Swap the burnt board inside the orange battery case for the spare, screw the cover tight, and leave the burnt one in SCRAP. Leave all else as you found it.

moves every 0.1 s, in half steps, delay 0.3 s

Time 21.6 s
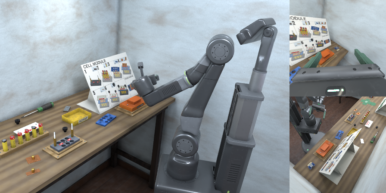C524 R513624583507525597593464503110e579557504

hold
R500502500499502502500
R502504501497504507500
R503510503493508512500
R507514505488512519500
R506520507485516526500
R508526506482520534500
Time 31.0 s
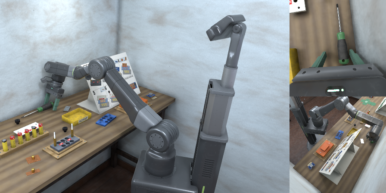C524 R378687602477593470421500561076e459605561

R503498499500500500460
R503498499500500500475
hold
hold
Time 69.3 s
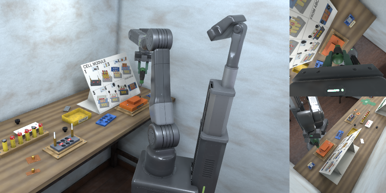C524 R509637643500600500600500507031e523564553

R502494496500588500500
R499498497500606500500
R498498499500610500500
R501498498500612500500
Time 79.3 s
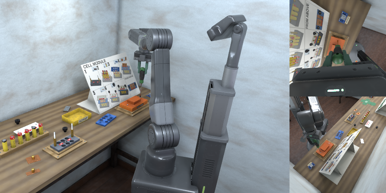C524 R509637643500600500599500488031e523564553

R500504500500498500500
hold
hold
R499498497
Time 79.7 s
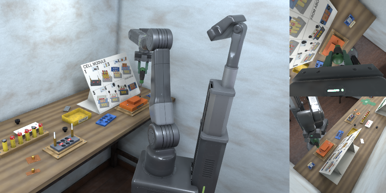C524 R509637643500600500600500506031e523564553

R499490497501506498500
R496480494501524498500
R494476489502544501500
R493478484500570500500
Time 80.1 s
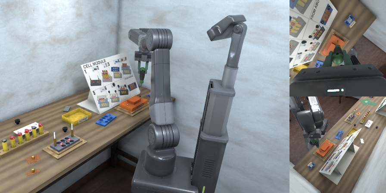C524 R509637643500600500600500506031e523564553

R491484481499590502500
R488488482500600500500
R489490480500604500500
R487494479500604500500
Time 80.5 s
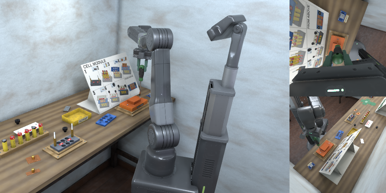C524 R508633641500600500596500473031e523563550

R489496480500604500500
R488498482499604502500
R488500482499606502500
R487498479500606500500
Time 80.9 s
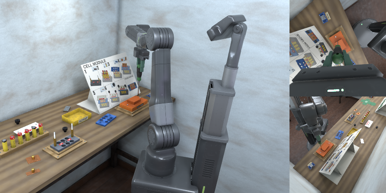C524 R505631637500600500540500408031e523562547

R487498479500604500500
R489498480500604500500
R489500480499604502500
R489498480499606502500
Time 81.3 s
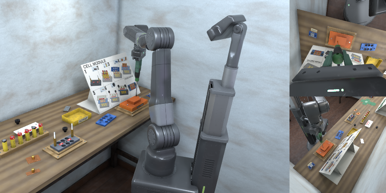C524 R502631633500600501461500408031e523561544

R489498480500606500500
R489498480500604500500
R489498480499604502500
R489498480499606502500
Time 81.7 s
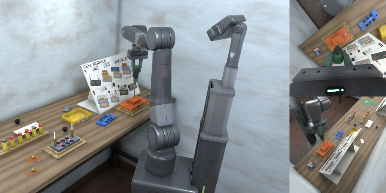C524 R499631629500600500407500464031e524560541

R489498480500606500500
R489498478500604500500
R489500480500604500500
R489500480499606502500
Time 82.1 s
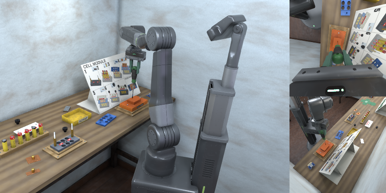C524 R497631625500600500410500543031e524559538

R489502480499606502500
R487504479500604500500
R487508479500602500500
R489514480500600500500
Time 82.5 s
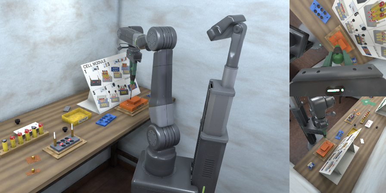C524 R494631621500600500468500595031e524558535

R491514481500592500500
R493510486500568500500
R495506491500544500500
R498502495500522500500
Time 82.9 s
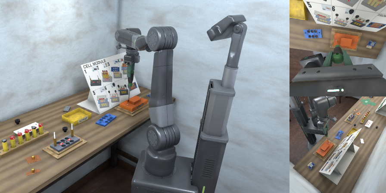C524 R491634617500600500544500590031e525558533

hold
hold
R501506498
R501512498
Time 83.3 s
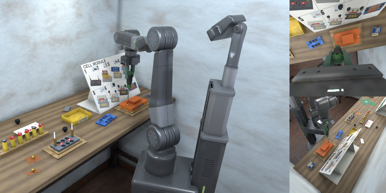C524 R490635616500600500567500574031e525558532

R499514497
R499510497
R501506498
R501506498500494500500
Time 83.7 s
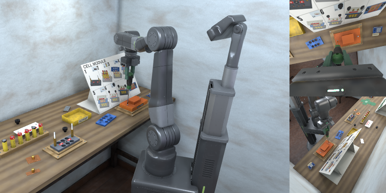C524 R490637616500600500567500574031e525558532

R501508498500456500500
R501508498500414500500
R501506498500396500500
R499506497500392500500
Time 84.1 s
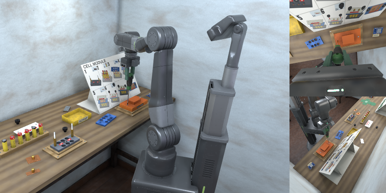C524 R491638616500600500562500578031e524558532

R498506499501392498500
R500506500501392498500
R500506500500392500500
R500506500500392500500
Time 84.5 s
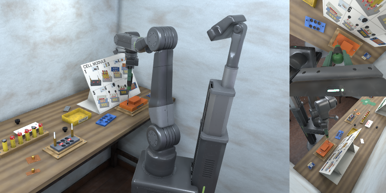C524 R491638616500600500499500600031e525558532

R500506500500392500500
R501506498500392500500
R501506498503392499500
R499506497503392499500
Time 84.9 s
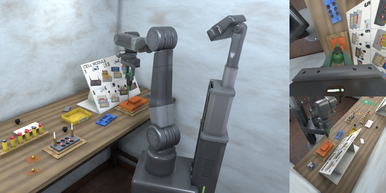C524 R490638616500600500420500560031e524558533

R498506499501392498500
R500506500500390500500
R500506500500390500500
R498506499500392500500
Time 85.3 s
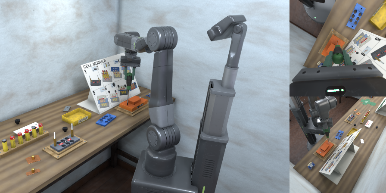C524 R490638616500600500402500482031e525558532

R498506499501392498500
R499506497502392501500
R501506498502392501500
R500506500500392500500
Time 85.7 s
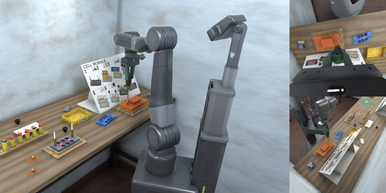C524 R490638616500600500447500415031e524558533

R498506499500392500500
R499506497502392501500
R499506497502392501500
R498506499500392500500
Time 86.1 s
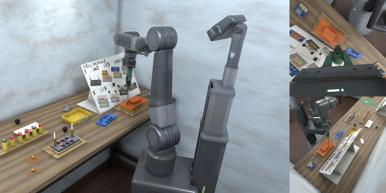C524 R490638616500600500526500403031e524558533

R498506499500392500500
R501506498500392500500
R501506498502392501500
R501506498500398500500
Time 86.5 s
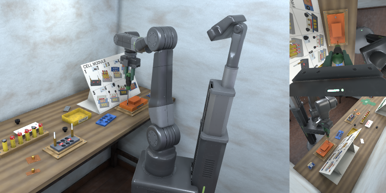C524 R490638616500600500588500453031e524558533

R498506499500436500500
R498506499500478500500
hold
hold
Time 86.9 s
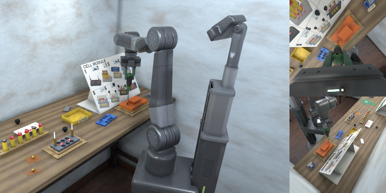C524 R490638616500600500597500526031e524558532

R501496498
R501488498500508500500
R499486497500548500500
R499492497500590500500
R501498498500606500500
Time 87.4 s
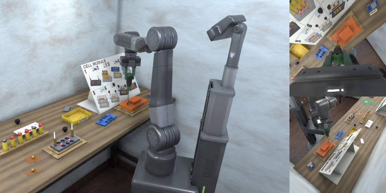C524 R490637616500600500596500529031e524558532

R501498498500610500500
R499498497500612500500
R499498497500612500500
R501500498500610500500
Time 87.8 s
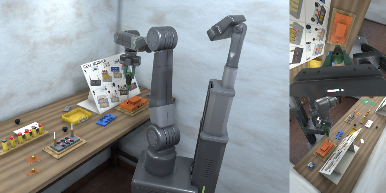C524 R490636616500600500593500464031e525558532

R501500498500610500500
R501498498500612500500
R501498498500612500500
R501498498500610500500
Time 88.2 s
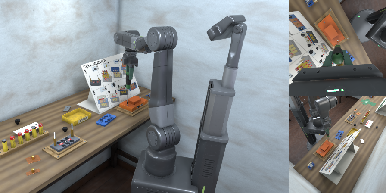C524 R490636616500600500534500406031e525558532

R501498498500610500500
R501498498500612500500
R501500498500612500500
R501500498500612500500
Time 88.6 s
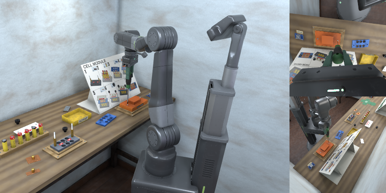C524 R490636616500600500451500413031e525558532

R501498498500612500500
R499498497500610500500
R499498497502610501500
R501498498502612501500
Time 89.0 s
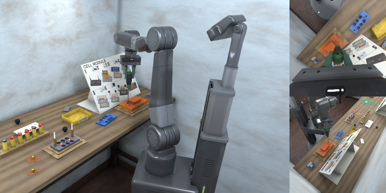C524 R491636616500600500405500470031e525558532

R501498498499612502500
R501498498499612502500
R501500498500604500500
R502508496500564500500
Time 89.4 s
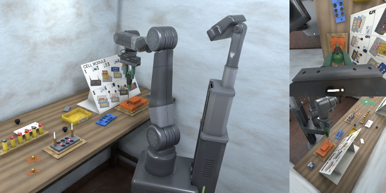C524 R490636616500600501415500552031e525558532

R499516497500512500500
R499510497502456501500
R501504498500410500500
R500504500500390500500
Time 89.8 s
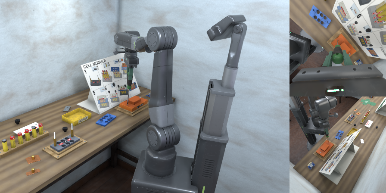C524 R491638616500600500469500595031e525558532

R500504500500388500500
R499504497503388499500
R499504497503386499500
R500504500500386500500
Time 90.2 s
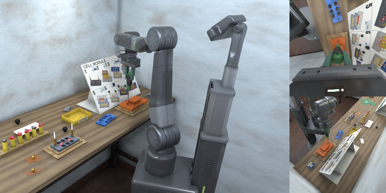C524 R491638616500600500417500556031e524558533

R500504500500386500500
R498504499500386500500
R498504499503386499500
R499504497502388501500
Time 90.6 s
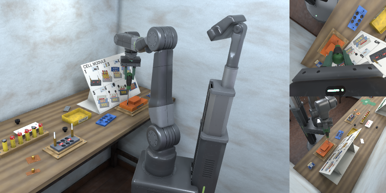C524 R491638616500600500403500474031e524558533

R501504498502388501500
R498504499500386500500
R498504499501386498500
R499504497502386501500
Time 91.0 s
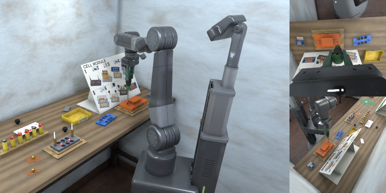C524 R490638616500600500456500410031e524558532

R501504498502386501500
R501504498500386500500
R498504499500386500500
R499504497500388500500
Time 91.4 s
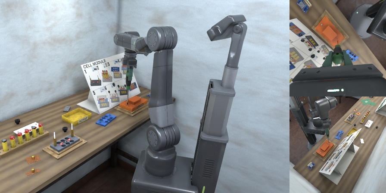C524 R490638616500600500540500408031e524558532

R499504497502388501500
R501504498502386501500
R500504500500394500500
R500504500500434500500
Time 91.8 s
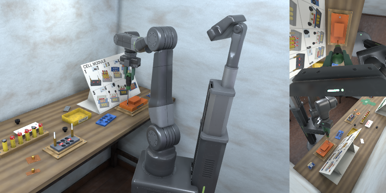C524 R490638616500600500591500459031e524558533

R499504497500476500500
hold
hold
R501494498
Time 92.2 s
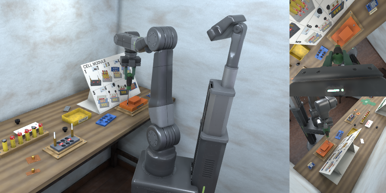C524 R490638616500600500596500529031e524558533

R501488498500506500500
R499488497500546500500
R499494497500590500500
R501498498500608500500
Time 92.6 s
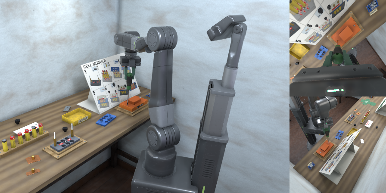C524 R491637616500600500596500529031e524558532

R501498498500610500500
R499498497500610500500
R499498497500612500500
R500498500500612500500
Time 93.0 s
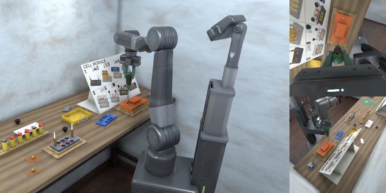C524 R490636616500600500593500464031e525558532

R500498500500610500500
R501498498500610500500
R501498498500612500500
R501500498500612500500
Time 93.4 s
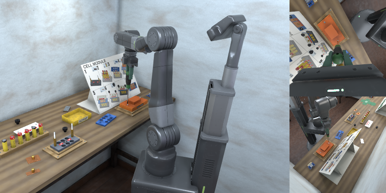C524 R490636616500600500534500406031e525558532

R501500498500612500500
R501498498500612500500
R501498498500610500500
R501498498500610500500
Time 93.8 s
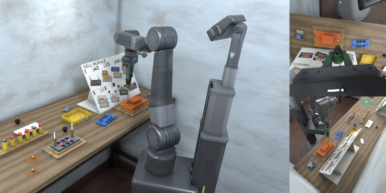C524 R490636616500600500451500413031e525558532

R500498496499612502500
R500498496499612502500
R501498498500612500500
R501500498500612500500
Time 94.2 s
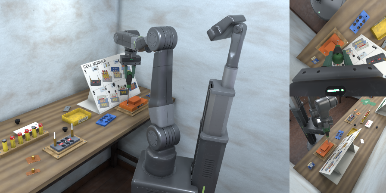C524 R490636616500600500402500480031e524558532

R501500498500610500500
R501498498500610500500
R501500498500604500500
R501508498502564501500
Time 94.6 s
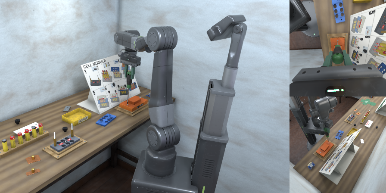C524 R490636616500600500421500561031e525558532

R501514498502514501500
R499508497500456500500
R499504497500410500500
R499504497500392500500
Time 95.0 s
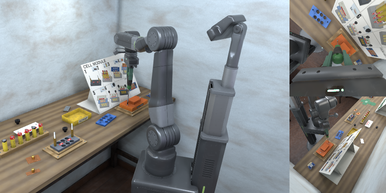C524 R491637616500600500468500595031e525558532

R501504498500388500500
R501504498500386500500
R499504497501386498500
R498504499501386498500
